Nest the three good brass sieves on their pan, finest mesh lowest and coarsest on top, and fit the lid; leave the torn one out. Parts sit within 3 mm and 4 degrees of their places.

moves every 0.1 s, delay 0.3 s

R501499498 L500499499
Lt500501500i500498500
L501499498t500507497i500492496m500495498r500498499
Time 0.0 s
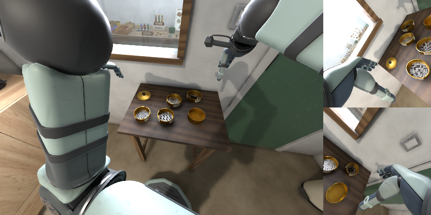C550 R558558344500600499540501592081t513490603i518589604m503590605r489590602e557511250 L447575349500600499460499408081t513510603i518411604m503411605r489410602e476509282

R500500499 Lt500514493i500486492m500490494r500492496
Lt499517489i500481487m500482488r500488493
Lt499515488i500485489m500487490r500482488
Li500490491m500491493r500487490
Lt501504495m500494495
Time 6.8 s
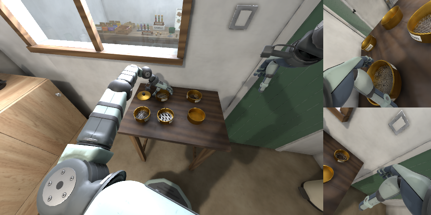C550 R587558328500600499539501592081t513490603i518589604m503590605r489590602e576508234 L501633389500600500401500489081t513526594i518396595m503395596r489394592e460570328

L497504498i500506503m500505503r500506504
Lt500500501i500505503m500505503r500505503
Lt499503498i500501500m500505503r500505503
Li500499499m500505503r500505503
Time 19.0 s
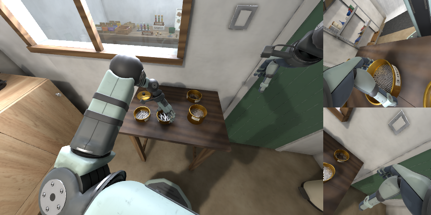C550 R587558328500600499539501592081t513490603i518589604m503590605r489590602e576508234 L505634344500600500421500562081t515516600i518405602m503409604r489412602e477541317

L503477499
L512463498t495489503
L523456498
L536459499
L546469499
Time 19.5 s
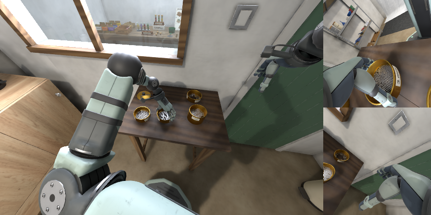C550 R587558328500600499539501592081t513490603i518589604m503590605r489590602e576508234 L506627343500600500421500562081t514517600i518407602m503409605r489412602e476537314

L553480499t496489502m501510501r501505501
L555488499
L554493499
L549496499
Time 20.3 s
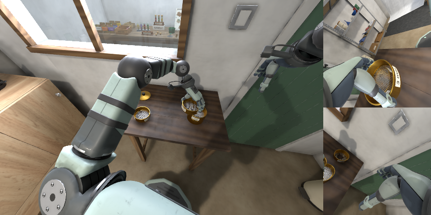C550 R587558328500600499539501592081t513490603i518589604m503590605r489590602e575508234 L545610344500600500421500562081t512516600i518407602m503409605r489412602e485546316

L503504498
L500501498
Lt498491502r501506502
hold
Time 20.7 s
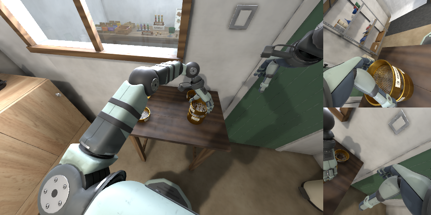C550 R587558328500600499539501592081t513490603i518589604m503590605r489590602e575508234 L552612344500600500421500562081t512517600i518407602m503410605r489412602e488552316

hold
hold
L498499498
L497499498
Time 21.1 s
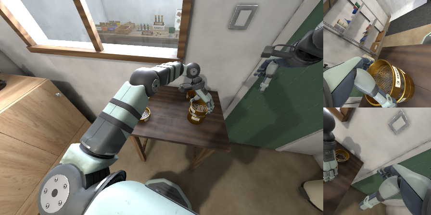C550 R587558328500600499539501592081t513490603i518589604m503590605r489590602e575508234 L552612344500600500421500562081t513517600i518407602m503410605r489413603e488552317

hold
hold
hold
hold
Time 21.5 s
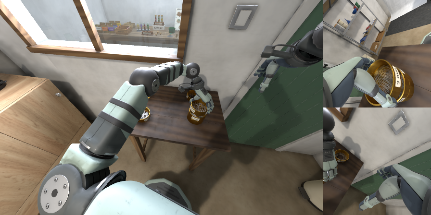C550 R587558328500600499539501592081t513490603i518589604m503590605r489590602e575508234 L552612344500600500421500562081t513517600i518408602m503410605r489413603e488551316

hold
Li498517504m501510501r501505501
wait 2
L500503498499500499500
L500507498498500498500i499514504
L500508499
L499506499
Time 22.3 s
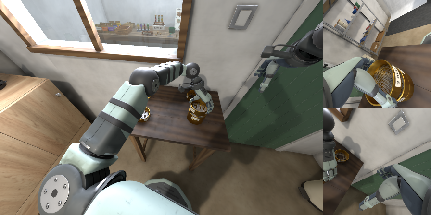C550 R587558328500600499539501592081t513490603i518589604m503590605r489590602e575508234 L552613344500600499421501562081t513517599i517409603m503410605r489413603e488552317

L499505498
L499504498i498516504
L498503498
hold
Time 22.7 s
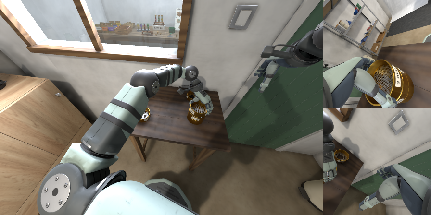C550 R587558328500600499539501592081t513490603i518589604m503590605r489590602e575508234 L552616344502600498421503562081t513517599i518408602m504410605r489413603e488554317

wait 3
L499500498t501493503i499512504m501508502r501504501
L499501498t499498501i500504502m500503501r500501500
Lt499500500i500501500m500499500r500499500
L499499499t499500500i500501500m500499499
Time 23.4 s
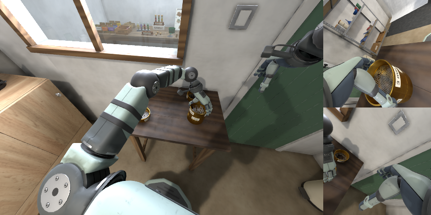C550 R587558328500600499539501592081t513490603i518589604m503590605r489590602e575508234 L552617344502600498421502562081t513517599i517408602m504410605r489413603e488554317

L499499499t499500500i500501500m500499499r500499500
Lt499500500i500500499m500499499r500499500
Lt500502498i499498498m500497497r500497499
Lt504506495i499493495m500491494r501492495
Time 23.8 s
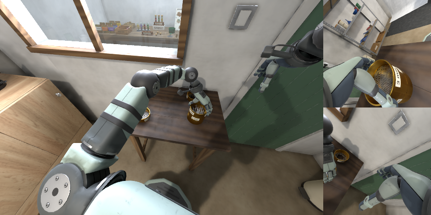C550 R587558328500600499539501592081t513490603i518589604m503590605r489590602e575508234 L552617344502600498421502562081t513519599i518406602m503409605r489412603e488554318

Lt499509492i500489493m500488492r500484490
hold
Lt498502497i501496497r500491494
L497496498t499500501
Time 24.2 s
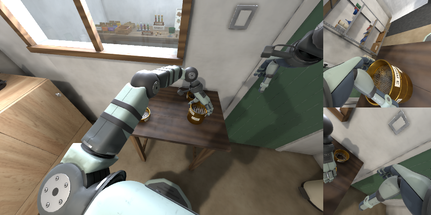C550 R587558328500600499539501592081t513490603i518589604m503590605r489590602e575508234 L552617344502600498421502562081t515526594i517400597m503401599r490403598e488554317

L492487498
L481480499t500499501
L465481500t500499501
L451488500t500498501
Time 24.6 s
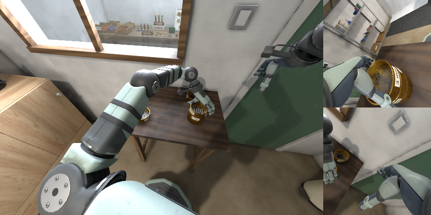C550 R587558328500600499539501592081t513490603i518589604m503590605r489590602e575508234 L551615344502600498421503562081t512528592i518396594m503395596r489395592e487552317

L445495500500500501500
L444501501
L445505501501500501500e479483497
L445507501e478486498
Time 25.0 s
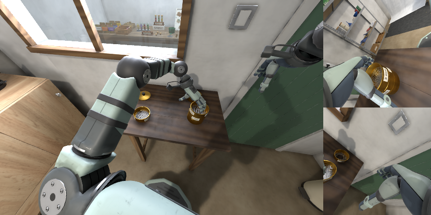C550 R587558328500600499539501592081t513490603i518589604m503590605r489590602e576508234 L533610345502600498421502562081t513526593i518396594m503395596r490394592e480539315

L445508500
L445509500
L446510501e477497503
L446512501501500501500e475498504
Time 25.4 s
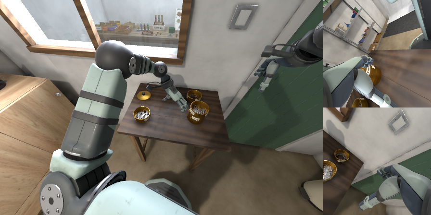C550 R587558328500600499539501592081t513490603i518589604m503590605r489590602e576508234 L510613345501600499421501562081t513526594i518396594m503395596r490394592e471532313

L446513500
L449514500
L454515501
L461516501
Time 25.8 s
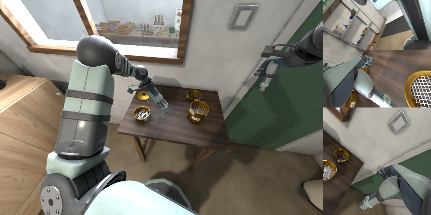C550 R587558328500600499539501592081t513490603i518589604m503590605r489590602e576508234 L487618346501600500421501562081t513526594i518396594m503395596r490394592e462530314

L474515500500501501500
L486512499
hold
L500501498
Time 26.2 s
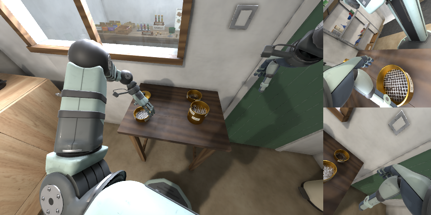C550 R587558328500600499539501592081t513490603i518589604m503590605r489590602e576508234 L471625346501600500422501562081t513526594i518396594m503395596r490394592e456534317

hold
L500499499
L500502500
L502510500
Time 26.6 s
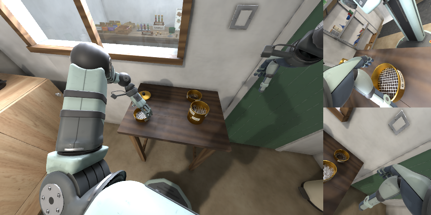C550 R587558328500600499539501592081t513490603i518589604m503590605r489590602e576508234 L470626346500600500422500562081t513526594i518396594m503395596r490394592e455535317

L503515500
L502514499
L501509499
hold
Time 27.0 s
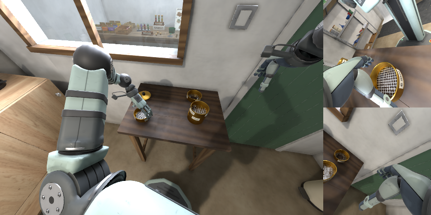C550 R587558328500600499539501592081t513490603i518589604m503590605r489590602e576508234 L470630346500600500422500562081t513526594i518396594m503395596r490394592e456538319

L500500499
hold
hold
hold
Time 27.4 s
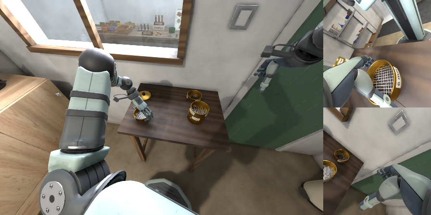C550 R587558328500600499539501592081t513490603i518589604m503590605r489590602e576508234 L470633346500600500422500562081t513526594i518396594m503395596r490394592e457539320

hold
L501499499
L502499499
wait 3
L498503499t500498501i500501501m500502502r500503502
L497506499t500496503i500503503m500505504r500505504
L497505499
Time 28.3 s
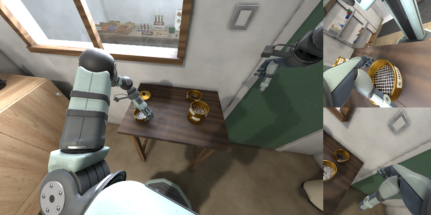C550 R587558328500600499539501592081t513490603i518589604m503590605r489590602e576508234 L471633346500600500422500562081t513526594i518396594m503395596r490394592e457539320

Li500504503m500505503r500505503
L500500499t500502498i500506503m500505503r500506503
L501499499i500506504m500505503r500505503
Li500501501m500505503r500504503
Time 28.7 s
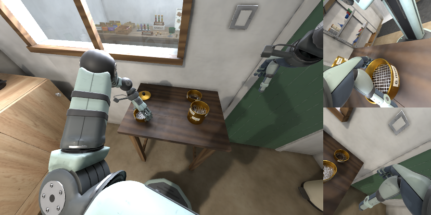C550 R587558328500600499539501592081t513490603i518589604m503590605r489590602e576508234 L470634347500600500422500562081t512524595i518399597m503400599r490400596e456541320

Lt500501499i500498499m500505503r500503503
L500499499m500505503r500505503
Lt500496503i499506503m500501500
L500498499t500494504m500501499
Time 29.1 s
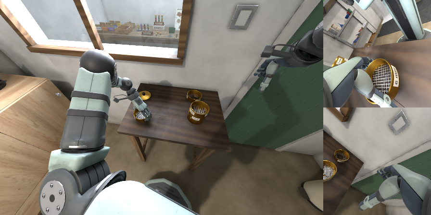C550 R587558328500600499539501592081t513490603i518589604m503590605r489590602e576508234 L470634347500600500422500562081t513527593i518401599m503405603r490405599e456541320

Lt500493504i500508503m500501499r500502501
Li500505503m500503501r500503501
Lt500497502i500505503m500504502r500503500
Lt500497502i500505503r500503500
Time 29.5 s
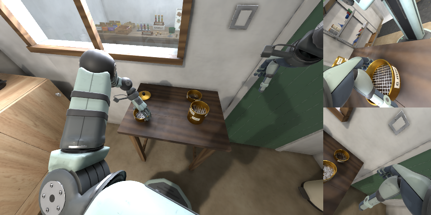C550 R587558328500600499539501592081t513490603i518589604m503590605r489590602e576508234 L470634347500600500422500562081t513522596i517406601m503407603r490409602e456540320

Lt499495503i500509504m500505502r500503500
Lt499494502i500510503
Lt499494502i499512504
L500499499i499512504r500503501
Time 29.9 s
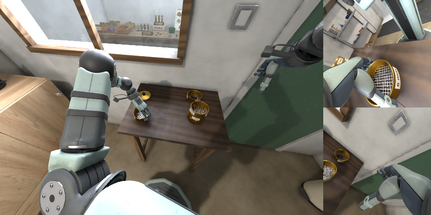C550 R587558328500600499539501592081t513490603i518589604m503590605r489590602e576508234 L470634347500600500422500562081t514520598i518405602m503409604r490412602e456540320

L502490498t498494502i499511503m500505500
L507479498
L519467498t498492503i499512504m501506501
L532462497
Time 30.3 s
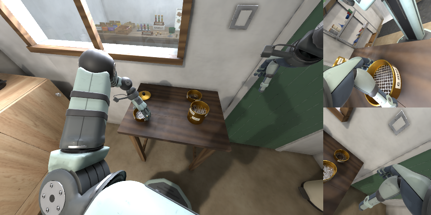C550 R587558328500600499539501592081t513490603i518589604m503590605r489590602e576508234 L470632346500600500422500562081t514518599i518407602m503410605r489412602e456539320

L542464496t498490503i500512503r500504501
L548470496t498490503i499515504m500507501
L551475497t498489503m500508501
L553479497
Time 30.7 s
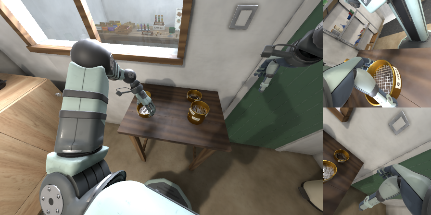C550 R587558328500600499539501592081t513490603i518589604m503590605r489590602e576508234 L482618346500600500422500562081t514517599i518407602m503409605r489412602e459531314

L554482496
L554484496
L554485496t496490502i500515504m501509501r501506501
L554486496
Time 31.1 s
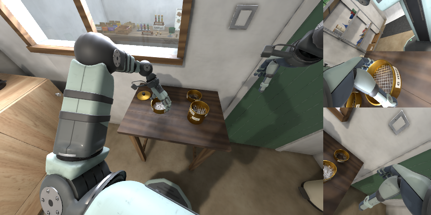C550 R587558328500600499539501592081t513490603i518589604m503590605r489590602e576508234 L504609346500600500422500562081t514517600i517408602m503409605r489412602e466529311

L554488497
L554489497t495491502
L551492497
L547495496
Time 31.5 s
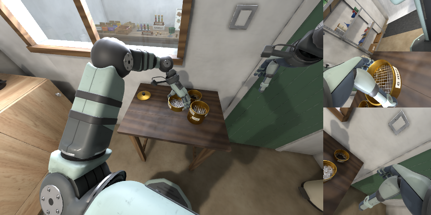C550 R587558328500600499539501592081t513490603i518589604m503590605r489590602e576508234 L527604345499600500422500562081t514516600i518408602m503409605r490412602e474533313

L539499496
L530502497t496492502i499514504r501507502
L518506498
L508507499
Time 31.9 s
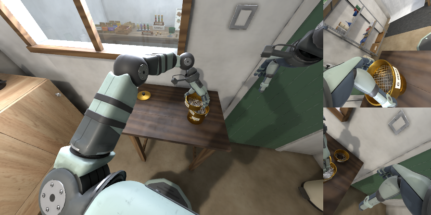C550 R587558328500600499539501592081t513490603i518589604m503590605r489590602e575508234 L547602344499600500422500562081t513516600i518408602m503409605r490412602e482543315

L502505499
hold
hold
hold
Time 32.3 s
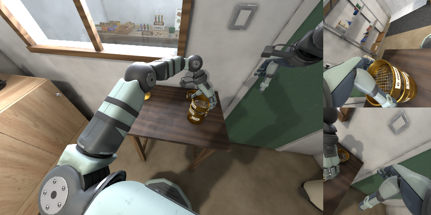C550 R587558328500600499539501592081t513490603i518589604m503590605r489590602e575508234 L553604344500600500422500562081t513517600i518408602m503409605r490412603e485547316

hold
hold
L498499498
L497499498t498492502
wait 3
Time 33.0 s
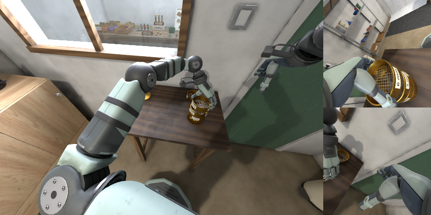C550 R587558328500600499539501592081t513490603i518589604m503590605r489590602e575508234 L552605344500600500422500562081t513517600i518408602m503409605r490412603e485547316

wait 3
L500502499499500499500
L500505499
L500506499
L499506499
L499506498
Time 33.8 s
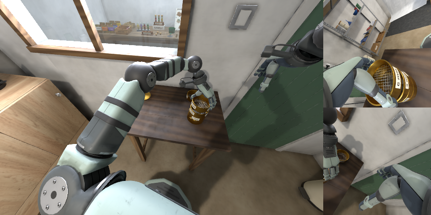C550 R587558328500600499539501592081t513490603i518589604m503590605r489590602e575508234 L553605344501600499422501562081t513517599i518408602m503410605r490412603e485548317

L498505498500500499500
hold
hold
hold
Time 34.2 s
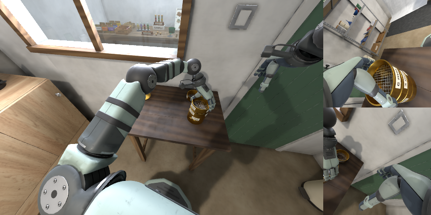C550 R587558328500600499539501592081t513490603i518589604m503590605r489590602e575508234 L553608344501600499422501562081t513517599i518408602m503410605r490412603e486549316

L499500499t501496502i499507503m500504501r500503501
L499501499t499500500i500500501m500500501r500500501
Lt499500500i500501500m500499500r500499500
L499499498t499500499i500502500m500499499
L499497498t499500500i500501500r500499499
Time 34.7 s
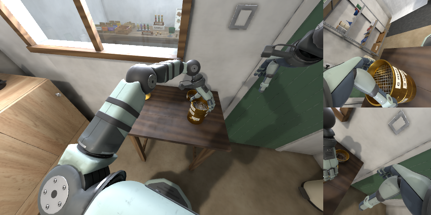C550 R587558328500600499539501592081t513490603i518589604m503590605r489590602e575508234 L552609344501600499422502562081t515518599i518406602m503409605r490412603e486549317

L499495498t499500499i500499499m500498498r500498499
L499489499t499504498i500497497m500495497r500494497
L498484499t499508494i500491492m500489492r500491495
L498481499t499508494i500491493m500488493r500487492
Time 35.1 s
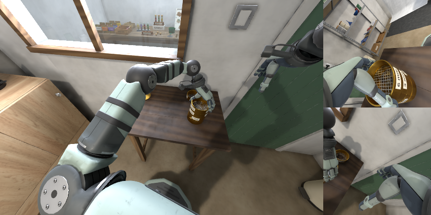C550 R587558328500600499539501592081t513490603i518589604m503590605r489590602e575508234 L553609344501600499422502562081t514520598i518404601m503408604r490411602e485549317

L499482498t500504497i500493494m500491494r500491494
L499488498t500499500i500497497r500492495
Lm500499499r500496497
hold
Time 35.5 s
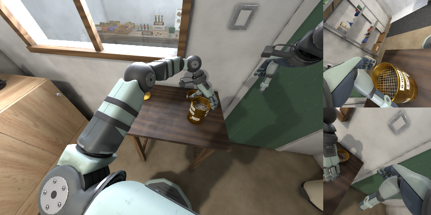C550 R587558328500600499539501592081t513490603i518589604m503590605r489590602e575508234 L552602344501600499422502562081t512528593i518397596m503397597r490400596e484547316

L499500499
L498499500i500501501m500502502r500503502
L491495503500498500500t500496503i500504504m500506504r500506504
L481491509500496500500t500493505i500508506m500509506r500509506
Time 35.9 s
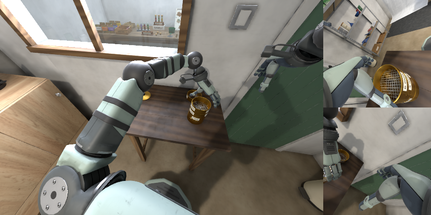C550 R587558328500600499539501592081t513490603i518589604m503590605r489590602e575508234 L552600344501600499422502562081t513526594i518396594m503395595r489395592e484546316

L467494517500493500500t500490507i500510507m500511507r500511507
L456502523500490500500t500491505i500511506m500511506r500511506
L452508526500488500500t500493504i500511506m500511504r500512504
L452511527500487500500t500495503i500511504m500511502r500512502
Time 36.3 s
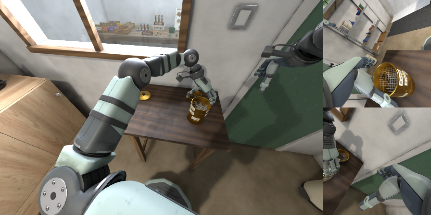C550 R587558328500600499539501592081t513490603i518589604m503590605r489590602e575508234 L545598349501600499418502557081t513520598i518402600m503403601r490403598e479543317

L452512527500486501500t500495502i500511502m500511500r500510500
L453513526501485501500t500494502i500509501m500511500r500510500
L453514526501485500500t500492502i500508500m500511500r500510500
L453514526500485500500t500490501i500509500m500511500r500511500
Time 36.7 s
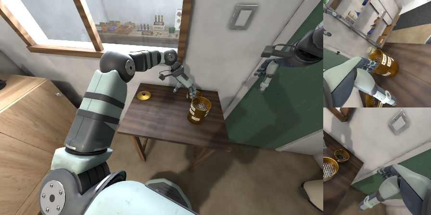C550 R587558328500600499539501592081t513490603i518589604m503590605r489590602e576508234 L525603360501600499409501541081t513512603i518416605m503417605r490418602e468539318

L454515526500485501500t500491501i500510500m500511500r500511500
L454516526500485501500t500491500i500511500m500505500r500505500
L454516526501485500500t500490500i500505500m500505500r500504500
L454516526501486500500t500489500i500505500
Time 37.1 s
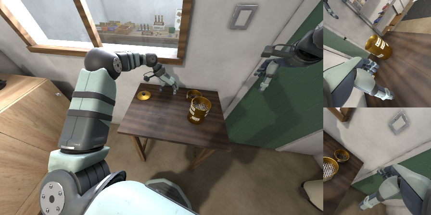C550 R587558328500600499539501592081t513490603i518589604m503590605r489590602e576508234 L508608370501600499403501522063t513503605i518426605m503429605r490429602e461539319

L455516526500487500500t500499500i500501500m500501500
L455517525500488501500t500495500i500506500m500503500
L458517523500491501500t500499500i500501500m500501500
L464516521501494500500t500495500
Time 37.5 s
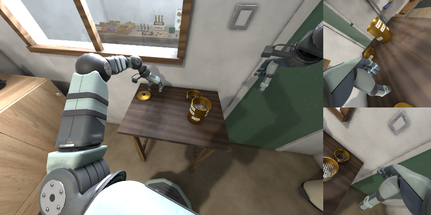C550 R587558328500600499539501592081t513490603i518589604m503590605r489590602e576508234 L488615381501600500400501501044t513491605i518434605m503435605r490434602e451544322

L473514515501496500500t500498500i500499500
L483510509t500491499i500504499m500502499
L492505503t500498500i500499500m500499500
Lt500499500
